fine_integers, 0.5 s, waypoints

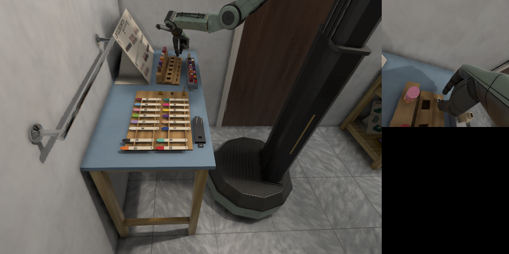R 605 -338 814, 0 1 -100, -28 -96 -1, 8, tips 19 37 149, 21 76 150, 8 53 89, -14 48 79. Base. Camera 328 937 1415, 9 -71 -69, -98 -18 6
60542,-33772,81390,-31032,4394,41,772,1948,3741,14862,2072,7565,15032,792,5281,8935,-1362,4843,7941,0,0,0

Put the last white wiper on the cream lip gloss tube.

60537,-33702,78971,-31058,4376,-53,837,1958,3734,14865,2117,7559,14995,784,5274,8864,-1361,4842,7951,19,0,2
